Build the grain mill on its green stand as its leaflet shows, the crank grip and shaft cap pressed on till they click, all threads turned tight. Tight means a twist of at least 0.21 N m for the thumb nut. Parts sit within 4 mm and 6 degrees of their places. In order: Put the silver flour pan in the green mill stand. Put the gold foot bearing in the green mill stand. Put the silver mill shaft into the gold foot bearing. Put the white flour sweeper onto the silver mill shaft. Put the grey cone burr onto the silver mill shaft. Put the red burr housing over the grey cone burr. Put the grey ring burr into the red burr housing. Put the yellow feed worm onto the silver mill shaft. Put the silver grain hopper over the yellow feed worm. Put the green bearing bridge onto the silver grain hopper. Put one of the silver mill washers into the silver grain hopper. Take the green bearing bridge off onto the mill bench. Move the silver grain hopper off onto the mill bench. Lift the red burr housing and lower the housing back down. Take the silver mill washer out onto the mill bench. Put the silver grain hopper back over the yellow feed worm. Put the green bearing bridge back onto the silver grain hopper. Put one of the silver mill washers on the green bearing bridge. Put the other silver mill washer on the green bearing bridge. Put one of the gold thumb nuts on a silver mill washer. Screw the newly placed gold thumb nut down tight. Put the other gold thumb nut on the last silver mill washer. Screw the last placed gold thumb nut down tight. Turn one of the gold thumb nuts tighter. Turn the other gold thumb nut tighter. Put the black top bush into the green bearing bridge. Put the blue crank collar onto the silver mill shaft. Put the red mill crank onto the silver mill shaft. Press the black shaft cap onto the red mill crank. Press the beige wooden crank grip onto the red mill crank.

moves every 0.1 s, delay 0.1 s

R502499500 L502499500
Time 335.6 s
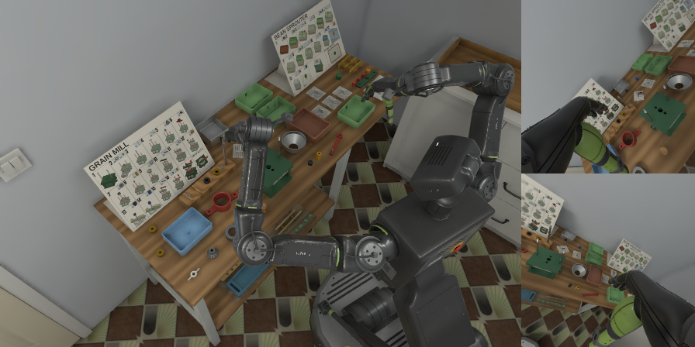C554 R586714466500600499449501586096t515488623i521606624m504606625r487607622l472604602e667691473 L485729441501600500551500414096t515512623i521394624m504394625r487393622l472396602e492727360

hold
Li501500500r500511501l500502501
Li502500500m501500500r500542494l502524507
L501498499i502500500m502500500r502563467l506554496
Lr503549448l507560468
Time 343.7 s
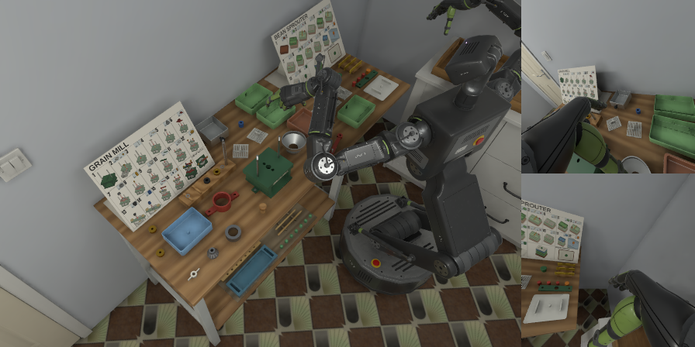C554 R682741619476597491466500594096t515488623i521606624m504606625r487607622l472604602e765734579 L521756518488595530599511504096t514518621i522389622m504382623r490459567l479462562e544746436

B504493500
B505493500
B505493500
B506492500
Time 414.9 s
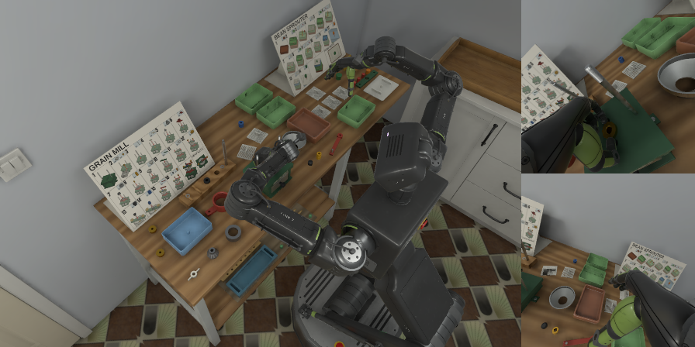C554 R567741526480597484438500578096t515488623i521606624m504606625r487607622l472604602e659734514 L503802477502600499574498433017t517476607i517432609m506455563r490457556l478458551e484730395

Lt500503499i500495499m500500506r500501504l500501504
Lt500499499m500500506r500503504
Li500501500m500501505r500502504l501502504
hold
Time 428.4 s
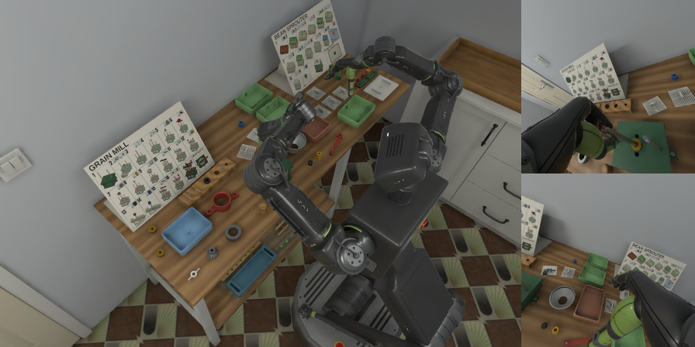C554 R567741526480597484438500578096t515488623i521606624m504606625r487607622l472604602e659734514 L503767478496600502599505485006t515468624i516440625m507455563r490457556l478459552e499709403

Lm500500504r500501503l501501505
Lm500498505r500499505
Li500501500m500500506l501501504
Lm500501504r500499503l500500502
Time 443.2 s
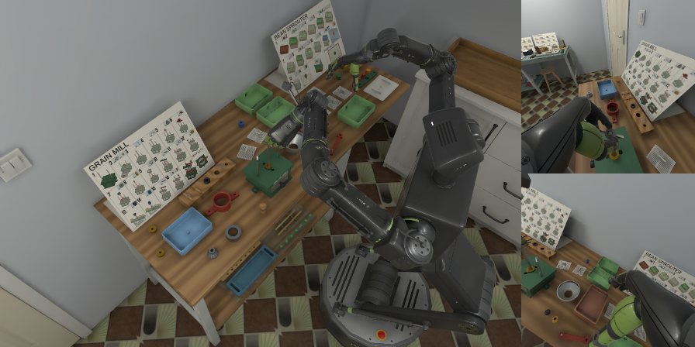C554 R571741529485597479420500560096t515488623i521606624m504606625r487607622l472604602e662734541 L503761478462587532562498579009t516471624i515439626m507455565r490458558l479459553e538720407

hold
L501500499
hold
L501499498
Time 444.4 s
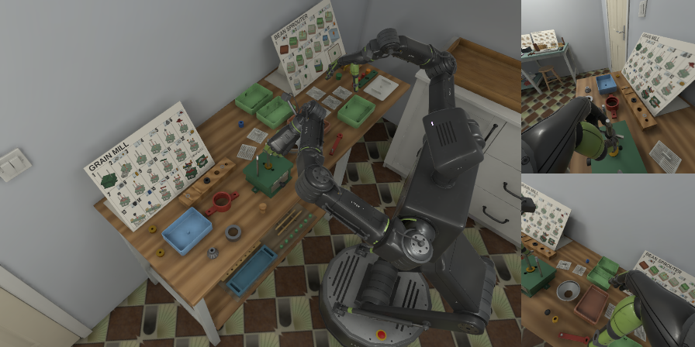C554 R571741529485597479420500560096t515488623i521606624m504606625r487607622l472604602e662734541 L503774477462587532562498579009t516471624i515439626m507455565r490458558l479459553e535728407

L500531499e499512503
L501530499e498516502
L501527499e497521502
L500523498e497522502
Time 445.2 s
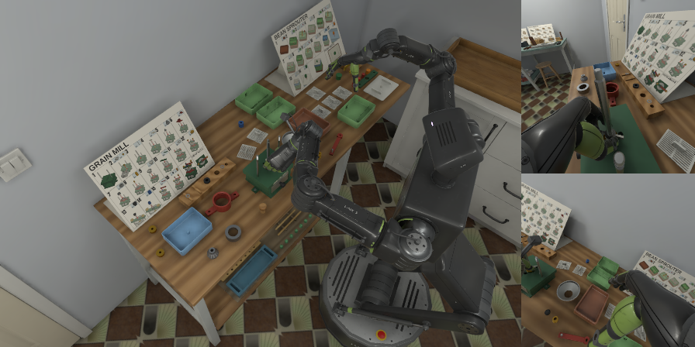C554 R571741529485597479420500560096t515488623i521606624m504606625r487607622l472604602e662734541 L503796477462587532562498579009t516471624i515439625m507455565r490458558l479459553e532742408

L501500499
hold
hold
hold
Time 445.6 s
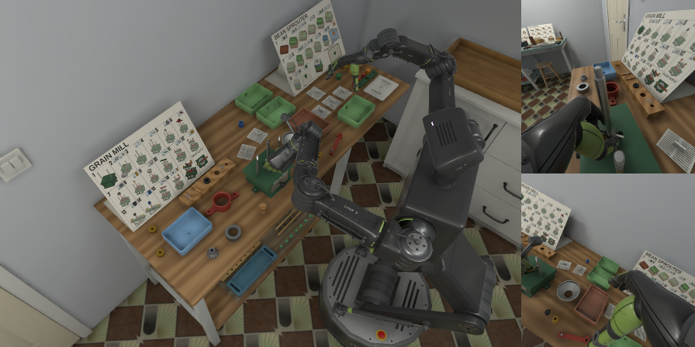C554 R571741529485597479420500560096t515488623i521606624m504606625r487607622l472604602e662734541 L503796477462587532562498579009t516471624i515439625m507455565r490458558l479459553e532742408

Lt500497499i501503499
Lt499500500i500501500
Lt500502500i500498500
Lt500504500i499496500
Lt500508500i499491500m500500502r500500502l500500502
Lt500505500r500501504l500501504
L500498498t499502500i500495500m500502505r500501504
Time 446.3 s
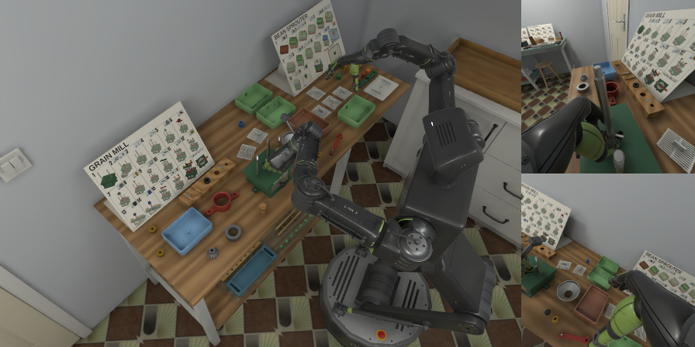C554 R571741529485597479420500560096t515488623i521606624m504606625r487607622l472604602e662734541 L503797477462587532562498579016t516475624i515434626m507455566r490458558l478459553e532742408

Lr500501505l501502503
Lm499501504r500501503l501501503
Lm499499504r500500502l500500502
Lm500500502r500500502
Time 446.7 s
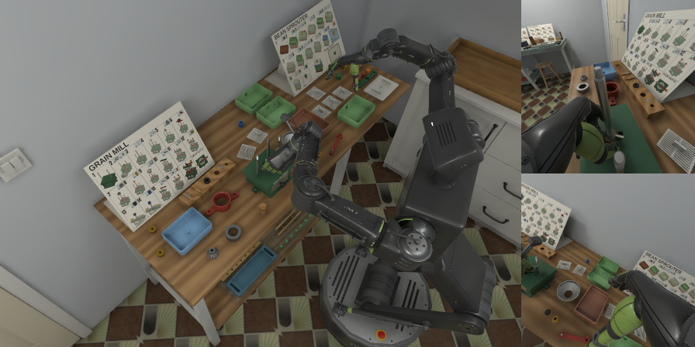C554 R571741529485597479420500560096t515488623i521606624m504606625r487607622l472604602e662734541 L503796477462587532562498579020t515478624i515429626m507457571r490460564l479461558e532742408

Lm500499502l500500501
hold
L502498498
L504498496
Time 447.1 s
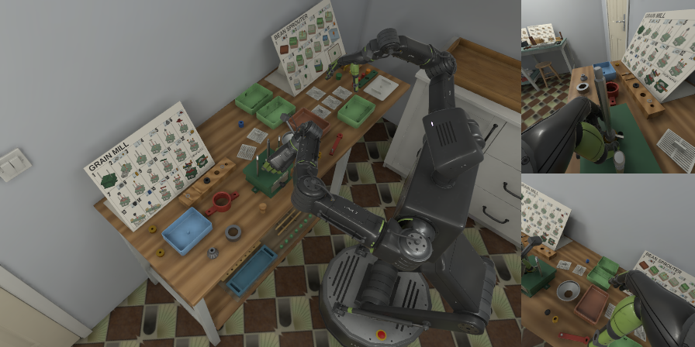C554 R571741529485597479420500560096t515488623i521606624m504606625r487607622l472604602e662734541 L503796477462587532562498579020t515478624i515428626m506456574r490460566l479461560e532742408

L507496494
L510493491
L513491487
L517490484
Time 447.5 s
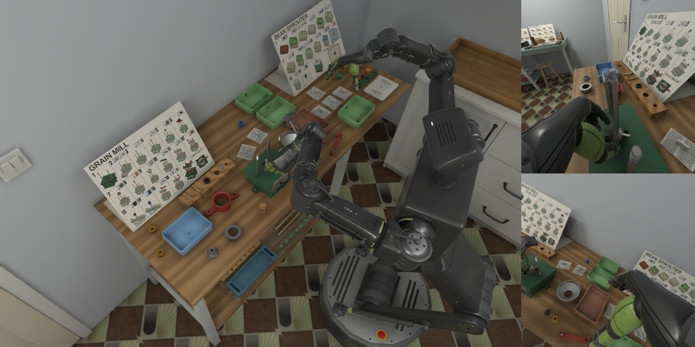C554 R571741529485597479420500560096t515488623i521606624m504606625r487607622l472604602e662734541 L506794475462587532562498579020t515478624i515428626m506456574r490460566l479461560e531741406

L518489484
L516490486
L511493490
L505496495e500495498
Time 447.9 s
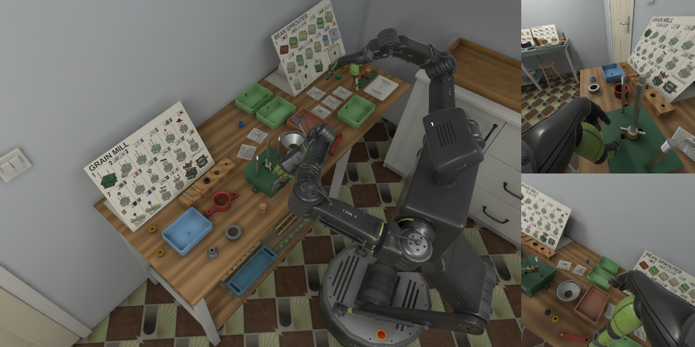C554 R571741529485597479420500560096t515488623i521606624m504606625r487607622l472604602e662734541 L513791469462587532562498579020t515478624i515428626m506456574r490460566l479461560e529739402

hold
hold
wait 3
L501500499
hold
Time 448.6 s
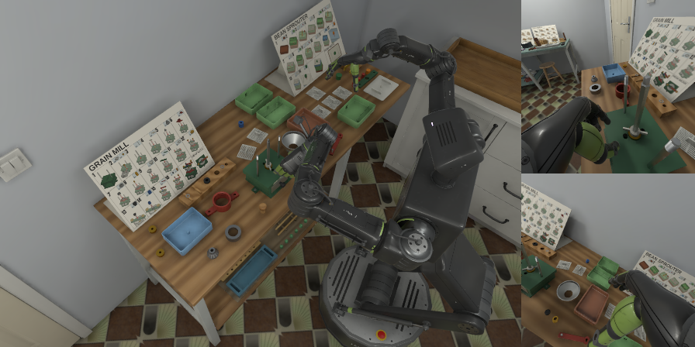C554 R571741529485597479420500560096t515488623i521606624m504606625r487607622l472604602e662734541 L514790468462587532562498579020t515478624i515428626m506456574r490460566l479461560e529738401

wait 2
Lt500501500i500499500m500500501
Lt500508501i501490501m499499510
Lt500520501i502479501m498487533
Lt500528500i505473500m498459547
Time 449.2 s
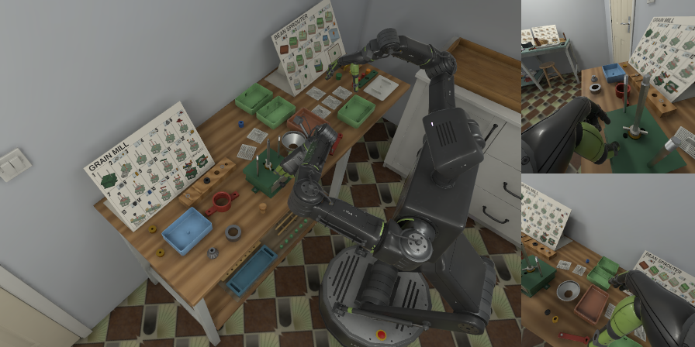C554 R571741529485597479420500560096t515488623i521606624m504606625r487607622l472604602e662734541 L514790468462587532562498579024t515480625i515425626m506457577r490460566l479461560e529738402

Lt500526498i507478498m500446538
Li506487497m502453515
Lm502474501
hold
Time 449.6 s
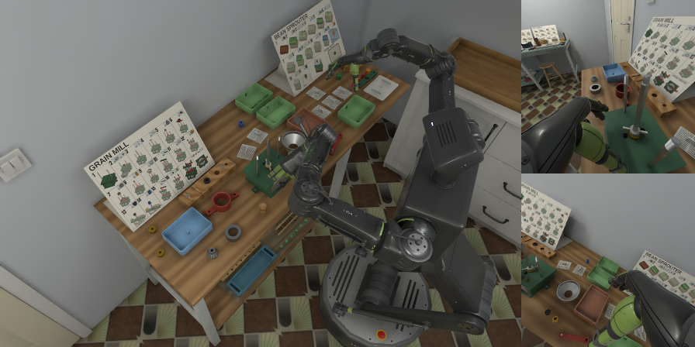C554 R571741529485597479420500560096t515488623i521606624m504606625r487607622l472604602e662734541 L514790468462587532562498579095t515511623i522396625m505404626r490460566l479461560e529738402

hold
hold
hold
L492500488498502499500t500490502i500508502m500507501
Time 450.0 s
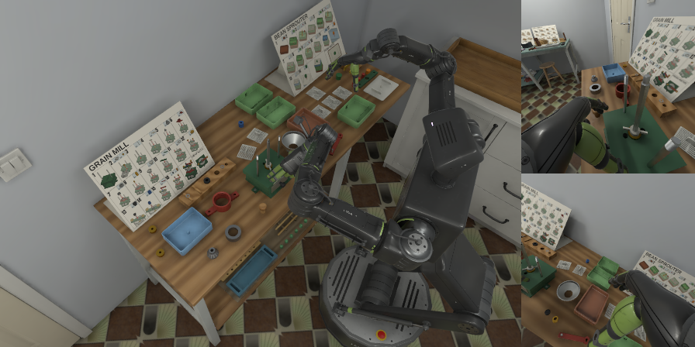C554 R571741529485597479420500560096t515488623i521606624m504606625r487607622l472604602e662734541 L514790468462587532562498579096t515512623i523394624m506394625r490460566l479461560e529738402

L482501477496503497500t500483501i500517501m500513500
L473502468496503495500t500485501i500515501m500512500
L469503462495504495500t500489500i500511500m500512500e488495463
L467504460494505495500t500487500i500512500m500512500
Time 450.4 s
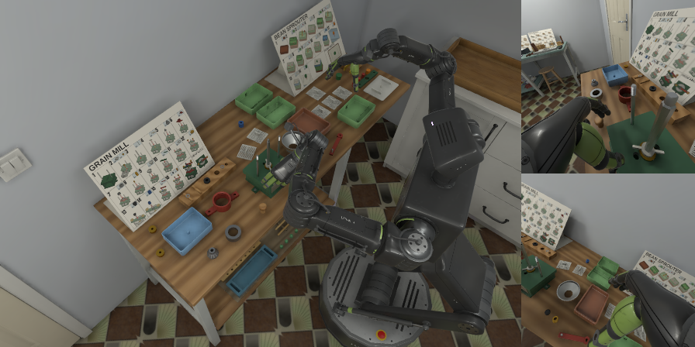C554 R571741529485597479420500560096t515488623i521606624m504606625r487607622l472604602e662734541 L507791460467590529564499577074t515497624i523410625m506405625r490460566l479461560e525738393

L466504459494505494500t500486500i500512500m500512500
L465504459493505494500i500510500m500512500
L465504459493505495500t500497500m500505500e496500464
L466505459494504495500t500498500m500505500e499497467
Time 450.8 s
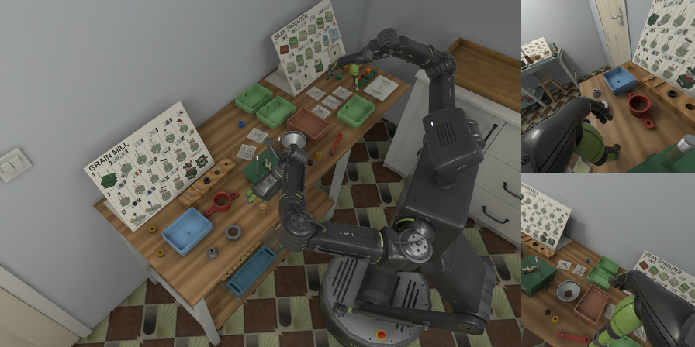C554 R571741529485597479420500560096t515488623i521606624m504606625r487607622l472604602e662734541 L490794440478595521571501571044t515482624i523424625m506422625r490460566l479461560e522737375

L466506459494504495500t500497499i500503499
L466507459494504494500t501485497i500508498m500508498r500500497l500500498
L466507460494504494500t501495499i500503499m500503499r500500499l500500499
L465509459494505495500t500504501i500497501m500499500r500500501l501500500
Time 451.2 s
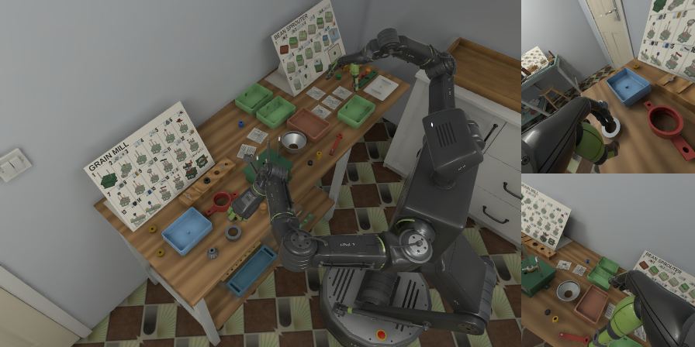C554 R571741529485597479420500560096t515488623i521606624m504606625r487607622l472604602e662734541 L476797422487598513575501566029t515473623i523430624m506428624r490460565l478461559e521738361

L465509459494505495500e502503481
L466508460494505495500r500500501l500500501e502501486
L469507463494504496500
L473507467495503496500
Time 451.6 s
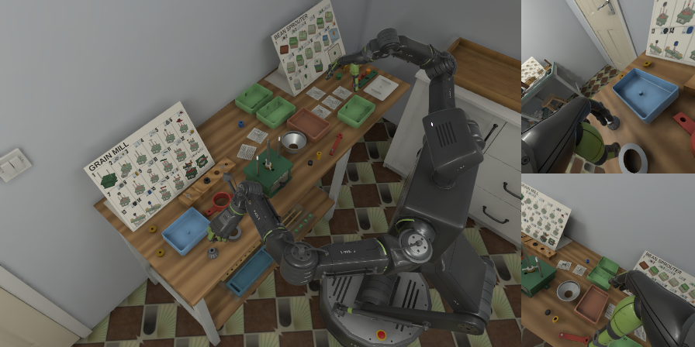C554 R571741528485597479420500560096t515488623i521606624m504606625r487607622l472604602e662734541 L461802405496600505580500560039t515480624i523426625m506426625r490460566l479461560e522739353

L479505475496503497500
L489502486
hold
hold
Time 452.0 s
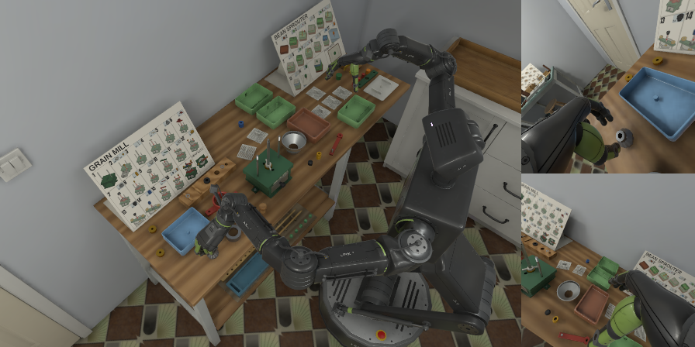C554 R571741528485597479420500560096t515488623i521606624m504606625r487607622l472604602e662734541 L453804396500600500582500557039t515480624i523426625m506426625r490460566l478461560e522741351

hold
hold
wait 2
L501498500
hold
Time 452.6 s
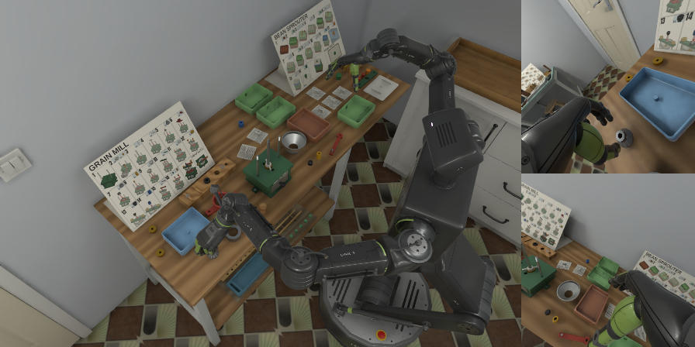C554 R571741528485597479420500560096t515488623i521606624m504606625r487607622l472604602e662734541 L453804396500600500582500557040t515480624i523426625m506426625r490460566l478461560e522742351

L501499500
hold
hold
L500505499
L500512499
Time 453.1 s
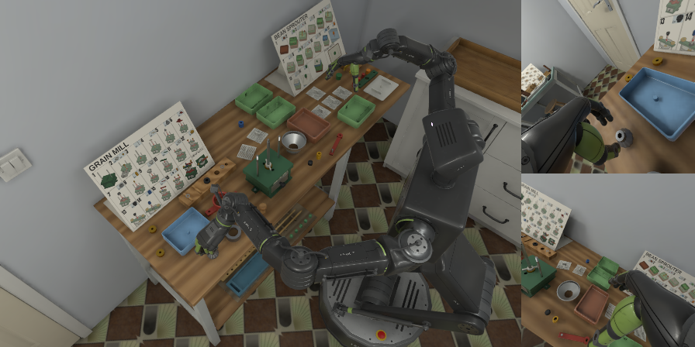C554 R571741528485597479420500560096t515488623i521606624m504606625r487607622l472604602e662734541 L453804396500600500582500557040t515480624i523426625m506426625r490460566l478461560e522741351

L501515499
L501515500
L501513500
L500509499500499500500
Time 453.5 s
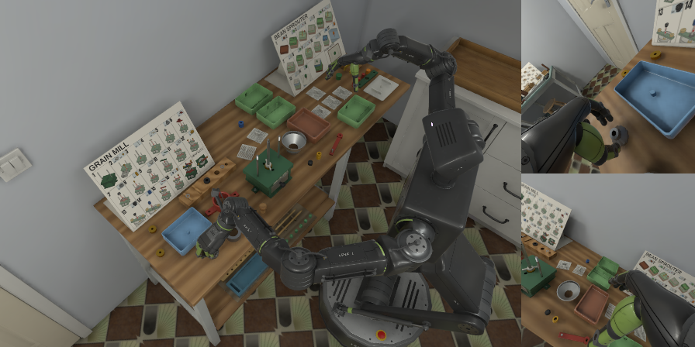C554 R571741528485597479420500560096t515488623i521606624m504606625r487607622l472604602e662734541 L453810396500600500582500557040t515480624i523426625m506426625r490460566l478461560e522745351

L500507499
L501506499e499499504
L501503499e500497502
Le500501500
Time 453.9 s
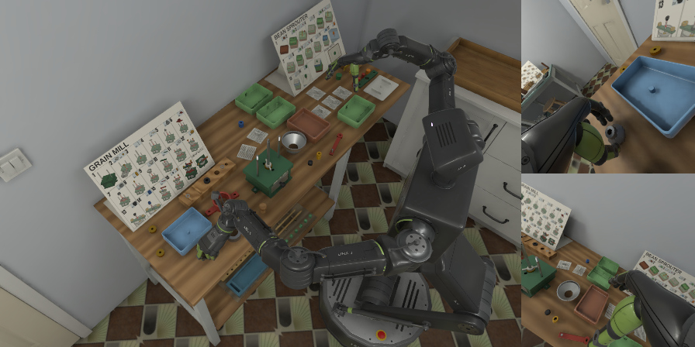C554 R571741528485597479420500560096t515488623i521606624m504606625r487607622l472604602e662734541 L453814396500600500582500558040t515480624i523426625m506426625r490460566l478461560e521746352

hold
hold
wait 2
Lt500494500i500505500m500504501
hold
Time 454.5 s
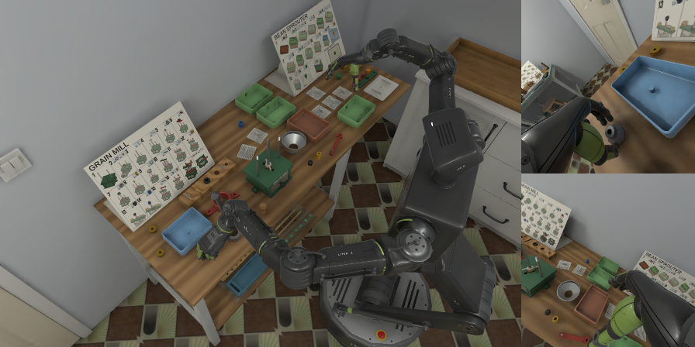C554 R571741528485597479420500560096t515488623i521606624m504606625r487607622l472604602e662734541 L453814396500600500582500558040t515480624i523426625m506426625r490460566l478461560e521746352

Lt500494500i500505500m500505500
Lt500495500i500505500m500506500
Lt500496500i500505500m500506500
Lt500496500i500505500m500505500
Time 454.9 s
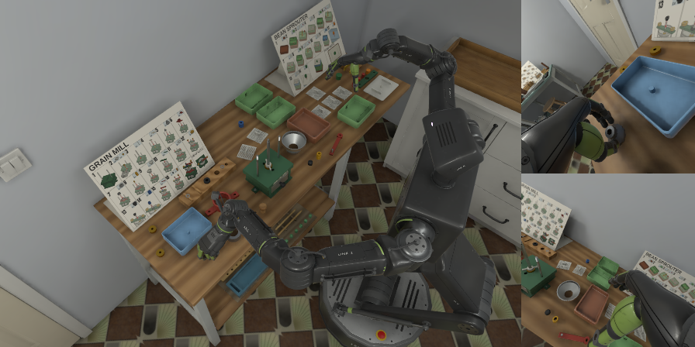C554 R571741528485597479420500560096t515488623i521606624m504606625r487607622l472604602e662734541 L453814396500600500582500558026t515473624i523432625m506432625r490460566l478461560e521746352

Lt500496500i500505500m500506500
Lt500501500i500505500m500506500
Lt500501500i500506500m500501500
Lt500496499i500502499m500503498
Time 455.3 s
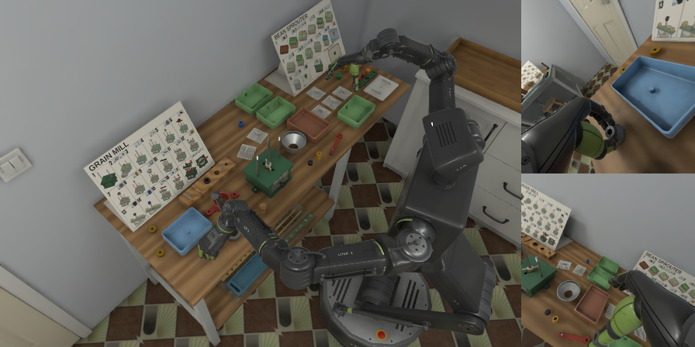C554 R571741528485597479420500560096t515488623i521606624m504606625r487607622l472604602e662734541 L453814396500600500582500558018t515471625i524438626m506438626r490460566l478461560e521746352

Lt501489498i500503499m500504498r500500498l501500498
Lt501488497i499503498r500500497
Lt501488497i499504499m500505498r500500497l501500497
Lt501487496i499505498m500507497r500500497
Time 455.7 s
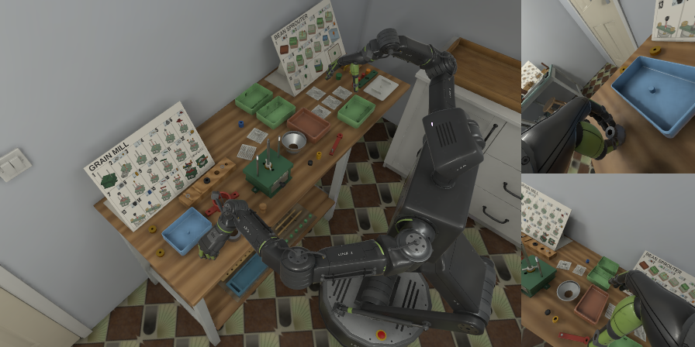C554 R571741528485597479420500560096t515488623i521606624m504606625r487607622l472604602e662734541 L453814396500600500582500558016t515470625i524440625m506438626r490460564l479461558e521746352

Lt501487496i499506498m500508497r500500497l500500497
Lt501486496i499507498r500500497
hold
L501497501m500509497r500500497l501499498
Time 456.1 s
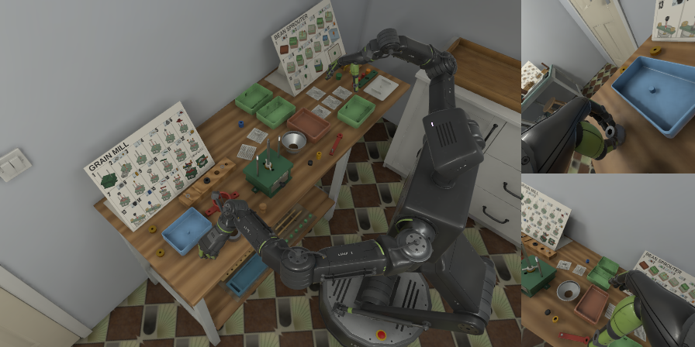C554 R571741528485597479420500560096t515488623i521606624m504606625r487607622l472604602e662734541 L453814396500600500582500558015t515469624i524440625m506438625r490460561l479461555e521746352

L502493502
L505485507500501500500
L509477515t501486496m499507497r500499498l500499498
L513470523500501500500t501485495
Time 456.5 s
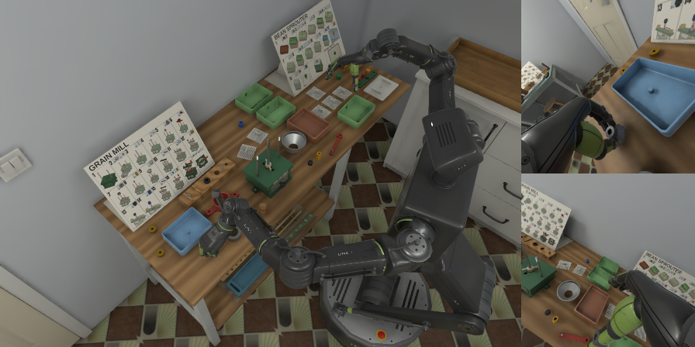C554 R570741528485597479420500560096t515488623i521606624m504606625r487607622l472604602e662734541 L454813397500600500582500558014t515469624i524440625m506440626r491460558l479460553e521745353

L517467530500502500500t502483495i498508497m500508496r499499499e500483515
L519465534t502481494i498510496m500509495r499499499l499499499e500482520
L520465534500502500500t502481494m500510495r499498499e501483520
L519465534e502483522
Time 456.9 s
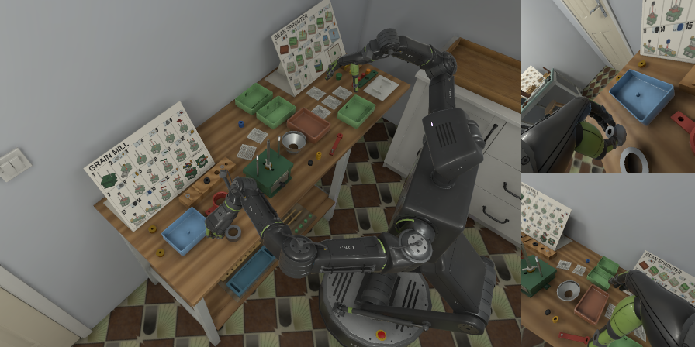C554 R571741528485597479420500560096t515488623i521606624m504606625r487607622l472604602e662734541 L461798410500600500583500556014t515469624i524440625m506440625r490459557l478459551e521738359

L519466534500502500500e502484526
L519466534e504484526
L520466534500501500500
L520465534500502500500
